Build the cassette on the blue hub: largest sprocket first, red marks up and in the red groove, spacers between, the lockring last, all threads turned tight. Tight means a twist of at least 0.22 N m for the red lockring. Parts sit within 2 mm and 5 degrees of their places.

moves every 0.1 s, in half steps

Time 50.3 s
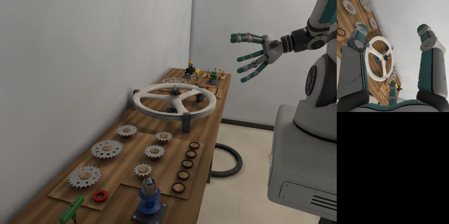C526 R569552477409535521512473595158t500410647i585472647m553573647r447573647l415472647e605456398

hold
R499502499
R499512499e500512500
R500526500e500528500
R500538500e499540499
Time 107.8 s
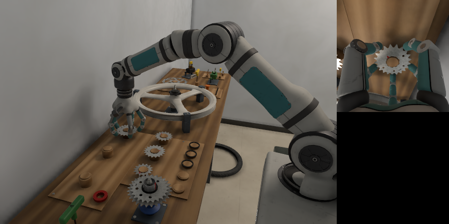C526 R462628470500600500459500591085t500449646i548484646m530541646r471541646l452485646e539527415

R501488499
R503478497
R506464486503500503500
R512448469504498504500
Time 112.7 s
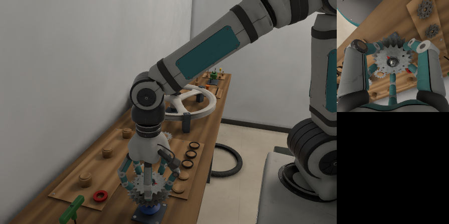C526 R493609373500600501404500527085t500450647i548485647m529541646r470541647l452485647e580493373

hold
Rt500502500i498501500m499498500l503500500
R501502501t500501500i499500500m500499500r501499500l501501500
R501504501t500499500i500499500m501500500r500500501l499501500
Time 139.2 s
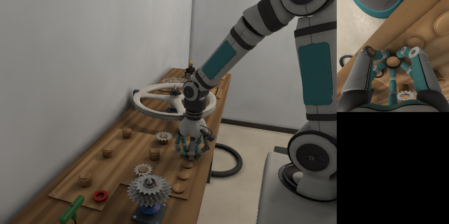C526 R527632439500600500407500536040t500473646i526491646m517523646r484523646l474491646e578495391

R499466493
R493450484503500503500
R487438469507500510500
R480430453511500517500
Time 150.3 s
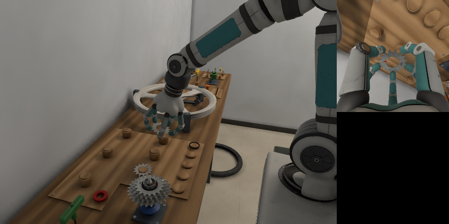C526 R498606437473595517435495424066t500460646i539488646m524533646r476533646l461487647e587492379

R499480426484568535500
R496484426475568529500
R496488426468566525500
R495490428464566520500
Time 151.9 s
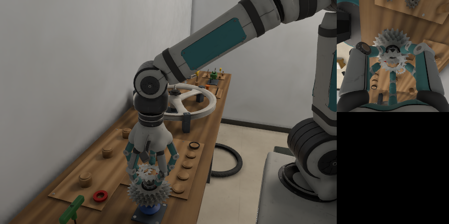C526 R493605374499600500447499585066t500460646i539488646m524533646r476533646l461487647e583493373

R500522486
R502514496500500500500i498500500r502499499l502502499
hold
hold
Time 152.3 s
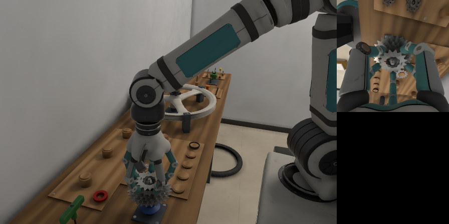C526 R493608372500600500448500585066t500460646i539487647m524533646r476534646l461488646e581493373

hold
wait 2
R503500500r501498500l502499500
hold
hold
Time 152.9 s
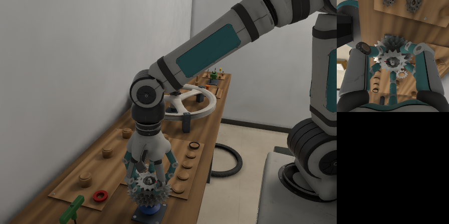C526 R493608372500600500448500585066t500460646i539487647m524533646r476534646l461487646e581493373

hold
R501500501500504500500
R503504500500506500500
R504504502
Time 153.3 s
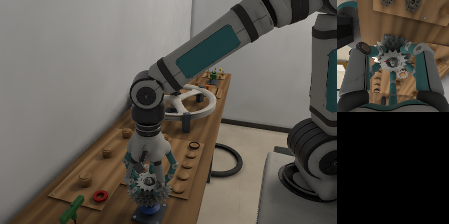C526 R493609372500600500450500587066t500460646i539487647m524533646r476534646l461487646e580493373

hold
R501500501
R499500501500502500500i497502499r500498499l502501499
R500500500500500500500
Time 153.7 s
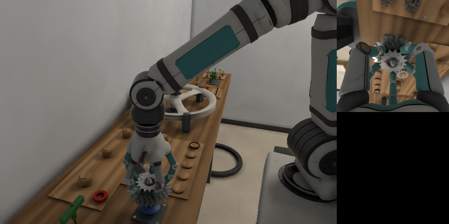C526 R493609372500600500451500587066t500460646i539488646m524533646r476533646l461487646e580493373

R503498500
R504498502
R501498504t500501500i498500500r502498500
R501500501
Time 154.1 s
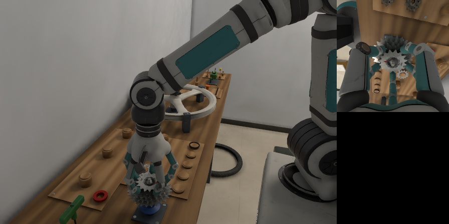C526 R493609373500600500450500587066t500459646i539488647m524533646r476533646l461487646e580493373

R501500499
hold
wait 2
R503500503i499500500r501499500l501500500
Rt500499500i501500500m500499500r500499500l501500500
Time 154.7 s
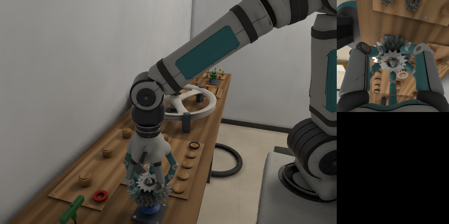C526 R493610372500600500450500587066t500460647i539488647m524533646r476534646l461487646e580493373

R503500500m500501500r500501500l499500500
R503500500t500499500i501500500m501501500r499501500l499500500
Rt500499500m501502500l498500500
Rt500498500i502499500r499501500l498499500
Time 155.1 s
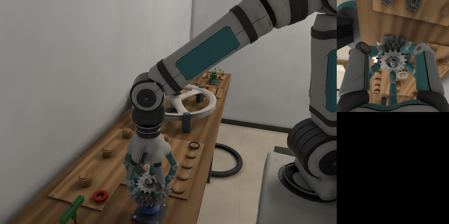C526 R493610372500600500450500587069t500458647i540488647m525535647r475535647l459487646e580493373

R501496501t500497500i503499500m502502500r498502500l497499500
Rt500497500i503499500r499502500l499499500
R501492501l499499500
R501488501
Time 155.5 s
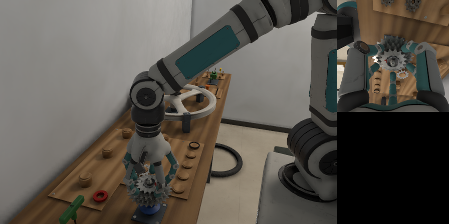C526 R493609372500600500450500587074t500455647i543487647m526536647r474537647l458486646e580493373

R503486500l499500500
R503488500
hold
hold
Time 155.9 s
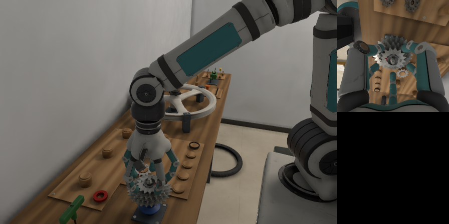C526 R493607372500600500450500587074t500455647i543487647m527536647r474537647l457486646e581493373

hold
R505486509t500504500i496501500m498497500r502497500l503501500
R509472519t500507500i493502500m496494500r504494500l506502500
R520468539500500506500t500510500i495501500m494492500r506492500l509503500
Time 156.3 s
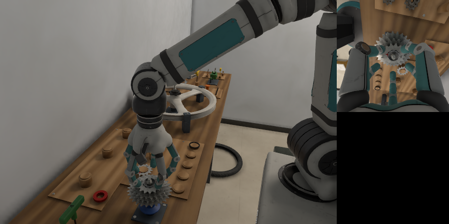C526 R494604375500600500450500587065t500460647i539488647m524533647r476533647l461487646e583493373

R532476560501498510500t500505500i495501500m497496500r503496500l504501500
R542484582502500517500t500504500i495502500m497496500r503496500l504501500
R547492596505500523500i497501499m498498499r501498499
R553496602509500524500t500503499i497501499m498497499r502497499l503501499
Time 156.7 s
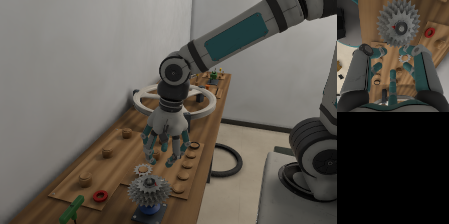C526 R503601393486599502451491586054t500465647i534489646m521528646r479528646l465489646e598492373

R553498602512502522500t500501500i498500500m499499500r501499500l502501500
R550502602515502516500t500502500i497501500m499498500r501498500l502501500
R548506603517502515500
R548512603517502509500t500499500i500501500m500501500r499500500l499500500
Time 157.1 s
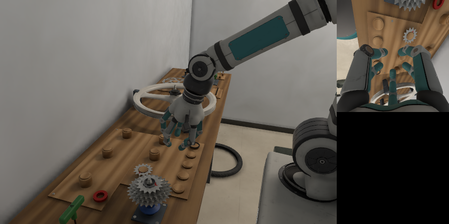C526 R513602414474596512454477585050t500467646i531490646m520527646r480527646l467490646e608493367

R550516602517502506500t500499500i501500500m500501500r500501500l500500501
R547526599517502503500
R546536597514502498500l501500500
R541546596503502486500
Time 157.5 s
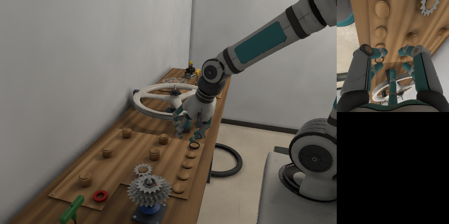C526 R523608435474594521454469583052t500466646i532490646m520528646r480528646l467490647e605492366

R537552591491502476500
R532558580480502470500
R528560567475502471500
R520556550477500475500
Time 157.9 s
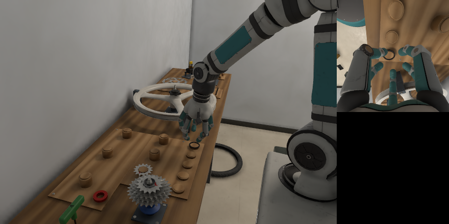C526 R530620450493600506451491587052t500466646i532490646m520528646r480528646l468490646e587493384

R515548536482500481500
R508536520490500490500
R505526509
R503514503
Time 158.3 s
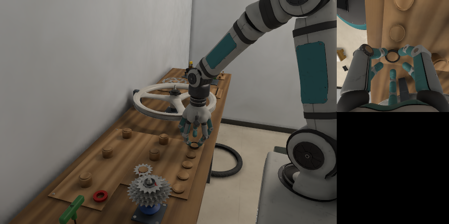C526 R531628454500600499451500587052t500466646i532490646m520528646r480528646l468490646e579496395

hold
hold
hold
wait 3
R501512499
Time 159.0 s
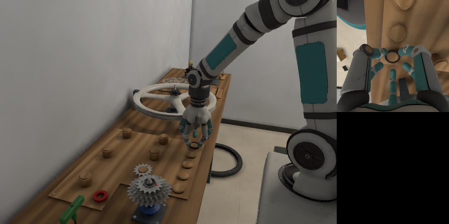C526 R531628454499600500451500587052t500466646i532490646m520528646r480528646l468490646e579496395

R501522499
R501524499
R501518499
R501510499
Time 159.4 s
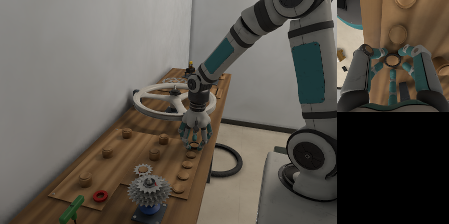C526 R531632454499600500451500587052t500466646i532490646m520528646r480528646l468490646e577498398

hold
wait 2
Rt500503500i497501500m499498500r501498500l503501500
Rt500505500i496501500m498497500r502497500l504501500
Ri496501500l504501500
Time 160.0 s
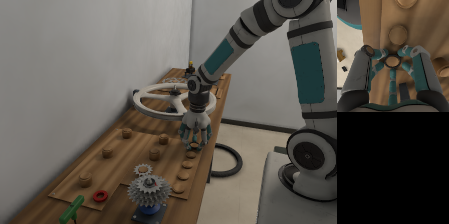C526 R531633454499600500451500587047t500470646i530491646m518526646r482526646l470490646e576498398

Rt500504500i496501500m498497500r502497500l504501500
Rt500501500i499500500m501500500r499500500l501500500
Rt500503499i496501499m498497499r502496499l504502499
Rt500503499i496501499m498496499l504502499
Rr503497499
Ri497501499m498498499l503501499
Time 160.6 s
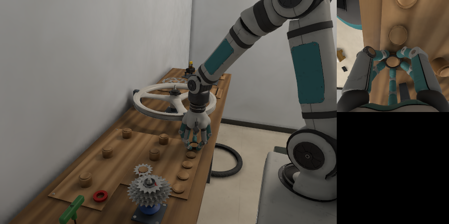C526 R531633454499600500451500587040t500473646i527491646m517523646r483523646l474492646e576498398

hold
Rr501498499
hold
R501490499l503500498
R501480499
